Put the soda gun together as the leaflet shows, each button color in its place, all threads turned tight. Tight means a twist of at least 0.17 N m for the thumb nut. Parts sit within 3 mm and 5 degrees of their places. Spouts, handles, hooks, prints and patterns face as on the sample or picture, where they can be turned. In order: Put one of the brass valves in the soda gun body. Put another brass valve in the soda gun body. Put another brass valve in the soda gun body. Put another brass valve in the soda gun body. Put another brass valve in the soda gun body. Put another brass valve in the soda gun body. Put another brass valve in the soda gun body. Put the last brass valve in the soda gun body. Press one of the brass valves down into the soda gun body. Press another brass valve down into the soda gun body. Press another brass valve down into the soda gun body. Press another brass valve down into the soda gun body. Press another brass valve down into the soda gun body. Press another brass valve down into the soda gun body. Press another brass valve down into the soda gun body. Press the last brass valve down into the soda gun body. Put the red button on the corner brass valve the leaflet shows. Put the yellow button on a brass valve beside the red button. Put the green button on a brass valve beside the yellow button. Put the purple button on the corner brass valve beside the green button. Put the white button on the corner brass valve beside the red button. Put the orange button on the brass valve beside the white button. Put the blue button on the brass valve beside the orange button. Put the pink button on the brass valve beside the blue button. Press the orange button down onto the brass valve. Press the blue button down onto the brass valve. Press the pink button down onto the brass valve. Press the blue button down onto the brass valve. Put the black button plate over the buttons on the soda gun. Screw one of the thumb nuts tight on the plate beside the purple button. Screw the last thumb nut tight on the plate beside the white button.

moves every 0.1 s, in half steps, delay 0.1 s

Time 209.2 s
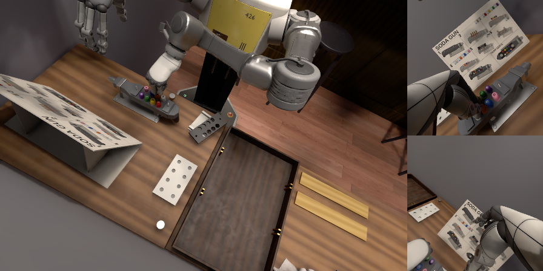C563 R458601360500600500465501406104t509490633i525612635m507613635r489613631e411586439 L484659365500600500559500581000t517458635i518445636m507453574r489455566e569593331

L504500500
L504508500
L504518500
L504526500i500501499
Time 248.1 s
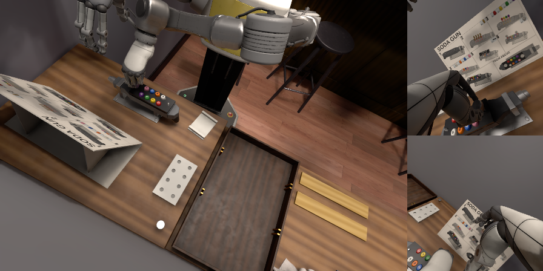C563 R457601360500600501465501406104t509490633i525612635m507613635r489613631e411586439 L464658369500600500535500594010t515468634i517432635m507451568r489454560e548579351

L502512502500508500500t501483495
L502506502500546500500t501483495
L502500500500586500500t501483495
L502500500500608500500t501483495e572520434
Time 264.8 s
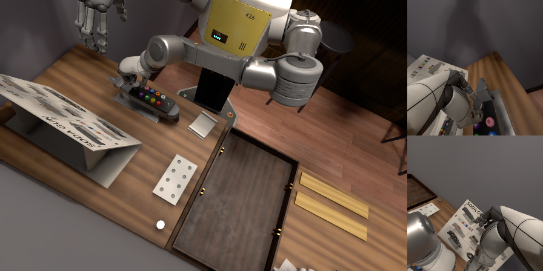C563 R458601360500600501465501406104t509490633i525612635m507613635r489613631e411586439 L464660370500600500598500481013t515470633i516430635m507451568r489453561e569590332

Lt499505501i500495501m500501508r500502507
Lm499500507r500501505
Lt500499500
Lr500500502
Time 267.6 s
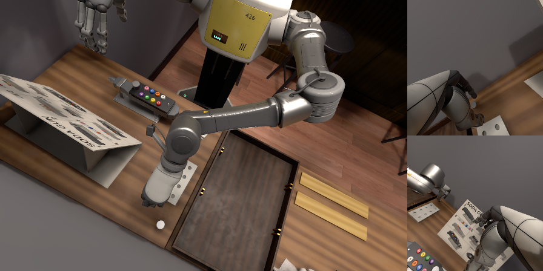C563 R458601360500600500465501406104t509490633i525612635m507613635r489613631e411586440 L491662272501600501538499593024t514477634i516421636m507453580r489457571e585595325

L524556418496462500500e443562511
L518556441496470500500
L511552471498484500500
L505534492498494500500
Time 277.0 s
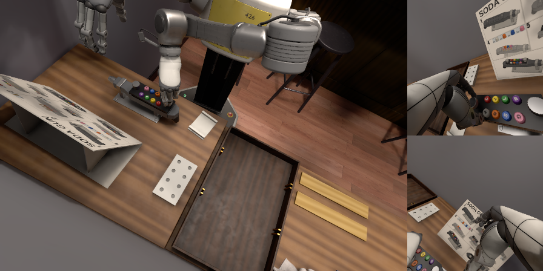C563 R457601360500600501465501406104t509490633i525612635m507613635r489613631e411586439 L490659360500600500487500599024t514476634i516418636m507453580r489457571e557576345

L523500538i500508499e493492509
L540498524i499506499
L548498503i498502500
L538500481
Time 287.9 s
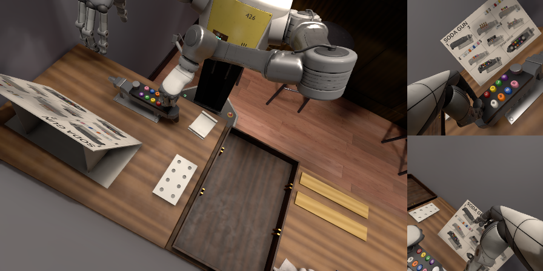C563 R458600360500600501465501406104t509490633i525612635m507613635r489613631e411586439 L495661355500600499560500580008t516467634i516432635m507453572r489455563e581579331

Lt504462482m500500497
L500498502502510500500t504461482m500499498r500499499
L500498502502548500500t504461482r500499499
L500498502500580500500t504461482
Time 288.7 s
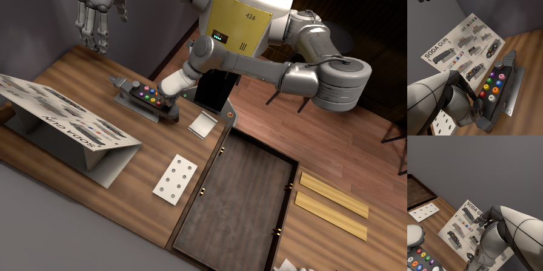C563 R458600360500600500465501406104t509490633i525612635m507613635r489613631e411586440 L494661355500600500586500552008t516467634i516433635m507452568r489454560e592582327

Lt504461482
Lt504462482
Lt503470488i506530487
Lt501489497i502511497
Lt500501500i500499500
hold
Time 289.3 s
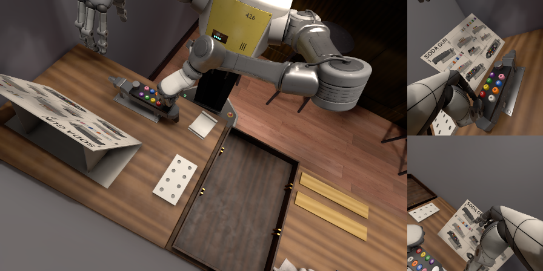C563 R458600360500600500465501406104t509490633i525612635m507613635r489613631e411586439 L494660355500600499586500551010t516468634i516432635m507452568r489454560e592582327

hold
Lt500500499i500500499
Lt500501500i500498500
Lt499506500i500493500m500501503r500501503
Lt498510500i500489501m500501506r500501506
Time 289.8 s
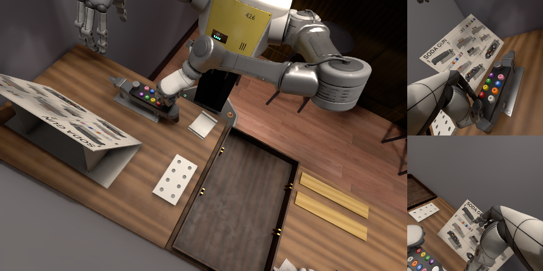C563 R457601360500600500465501406104t509490633i525612635m507613635r489613631e411586439 L494660355500600500587500550013t515470634i516430635m507452568r489454560e592582327

Lt498511500i500488500m499500506r500501507
Lt499507500m499500507r500501506
Li500497500m500500506r500501505
Lr500501504
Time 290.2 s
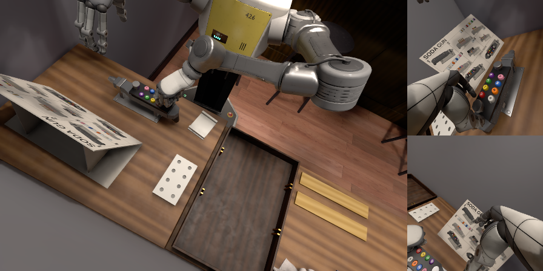C563 R458601360500600500465501406104t509490633i525612635m507613635r489613631e411586439 L494660355500600500587500550031t513482634i516416635m507453577r489455568e592582327

Lm500500502r500501502
hold
L502496500
L502492500
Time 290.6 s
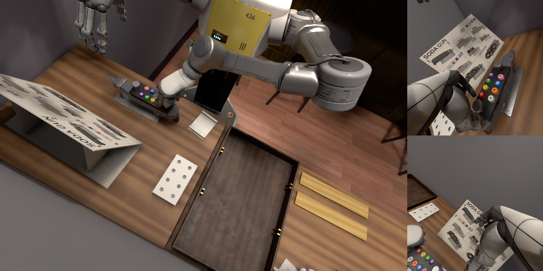C563 R458601360500600500465501406104t509490633i525612635m507613635r489613631e411586439 L494660355500600500587500550032t513483634i516416635m507453580r489457571e592582327

L504478500e505480507
L508462501e513468509
L528446497e537458512
L549438493e561454512
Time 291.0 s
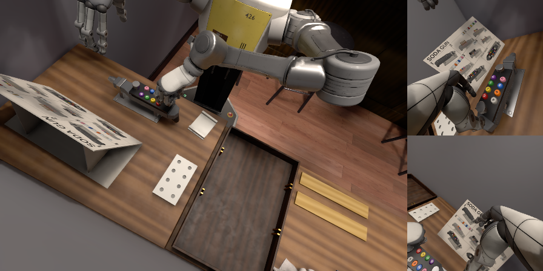C563 R457601360500600500465501406104t509490633i525612635m507613635r489613631e411586439 L495655355500600500587500550032t513482634i516416635m507453580r489457571e593578328

L563438488e577454513
L568442486
L557456489
L541470494
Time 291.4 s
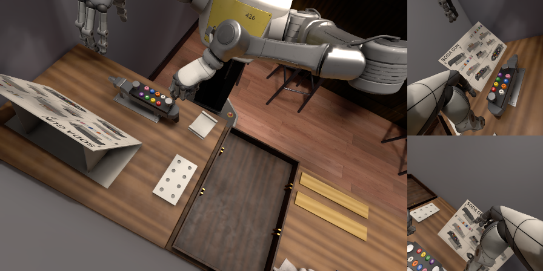C563 R458600360500600500465501406104t509490633i525612635m507613635r489613631e411586439 L508643352499600499587501550032t513482634i516416635m507453580r489457571e609569331

L520484496
L508494499
hold
hold
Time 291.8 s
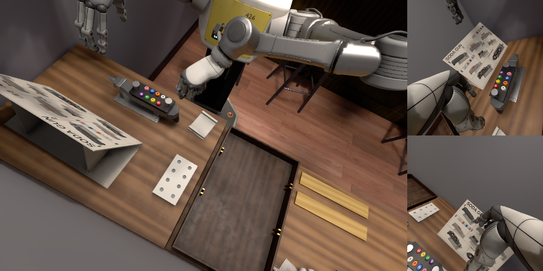C563 R457601360500600501465501406104t509490633i525612635m507613635r489613631e411586439 L511640351500600500587500550032t513482634i516416635m507453580r489457571e615566333

hold
hold
hold
hold
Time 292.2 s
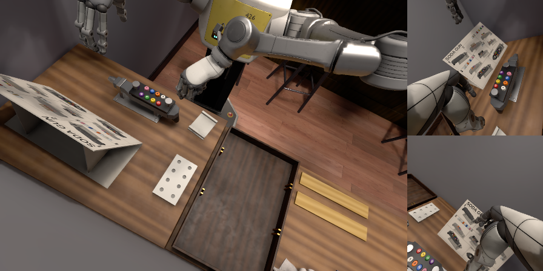C563 R458601360500600500465501406104t509490633i525612635m507613635r489613631e411586439 L511640351500600500587500550032t513482634i516416635m507453580r489457571e615566333

hold
hold
hold
hold
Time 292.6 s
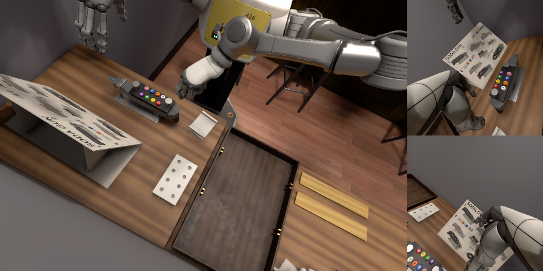C563 R458601360500600500465501406104t509490633i525612635m507613635r489613631e411586439 L511640351500600500587500550032t513482634i516416635m507453580r489457571e615566333

done
